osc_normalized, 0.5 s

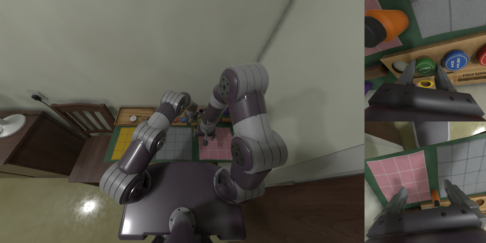R 326 -128 152, 0 0 -100, 0 100 0, 94. L 540 -78 40, 23 -10 -97, 43 90 1, 49. Base. Head 0 58. Camera 12 -1 845, 53 0 -85, 0 -100 0

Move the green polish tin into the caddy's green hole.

[0.000, 0.000, 0.000, 0.000, 0.000, 0.000, -1.00, 0.001, -0.003, -0.013, 0.000, 0.000, 0.000, -0.35, 0.000, 0.000, 0.000, 0.000, 0.000]
